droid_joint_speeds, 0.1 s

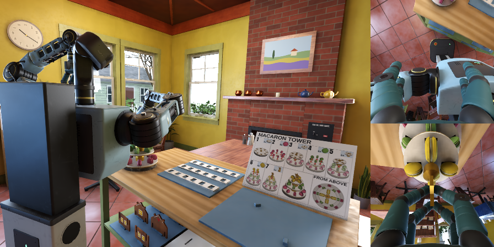R joints 106 1 -96 55 -60 68 64, 556 122 249, 8 49 -87, -98 21 2, 0, tips 19 -8 130, 19 7 130, -19 6 130, -19 -4 130. L joints 170 53 -98 115 -18 115 -13, 179 183 452, 0 0 -100, 0 -100 0, 112, tips 19 66 131, 19 -66 131, -19 -66 131, -19 66 131. Torso joints 627. Base. Camera -469 -570 451, 93 34 -14, 35 -94 3

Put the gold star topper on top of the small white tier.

[-0.03, 0.02, -0.02, 0.04, -0.02, -0.05, 0.01, 1.00, 0.000, 0.000, 0.000, 0.000, 0.000, 0.000, 0.000, 0.000, 0.000, 0.000, 0.000, 0.000, 0.00, 0.00, 0.00, 0.00, 0.00, 0.00, 0.00, 0.00, 0.000, 0.000, 0.000, 0.000, 0.000, 0.000, 0.000, 0.000, 0.000, 0.000, 0.000, 0.000, 0.000, 0.000, 0.000, 0.00]
